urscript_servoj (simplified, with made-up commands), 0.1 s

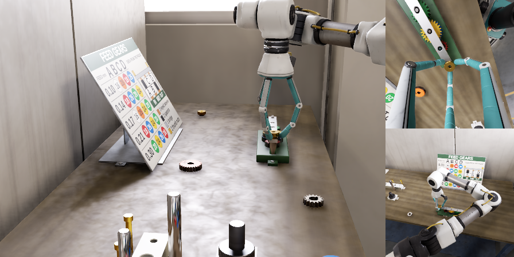R joints 67 95 -50 122 -82 99 133, 339 -393 967, 0 1 -100, 24 97 0, 29, tips 0 -21 198, 17 10 199, -18 12 199. Torso joints 293. Base. Camera 1200 430 1324, -57 -77 -28, -80 60 -1
servoj([1.1673, 1.6566, -0.8813, 2.1345, -1.4275, 1.7208, 2.3146])
rq_move(213)
set_thumb([0.000, -0.021, 0.198])
set_index([0.017, 0.010, 0.199])
set_middle([-0.018, 0.012, 0.199])
set_torso([0.293])
set_base([0.000, 0.000, 0.0000])

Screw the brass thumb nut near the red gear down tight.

servoj([1.1580, 1.6558, -0.8738, 2.1325, -1.4268, 1.7223, 1.7729])
rq_move(206)
set_thumb([0.000, -0.022, 0.198])
set_index([0.020, 0.011, 0.199])
set_middle([-0.020, 0.013, 0.199])
set_base([0.000, 0.000, 0.0001])
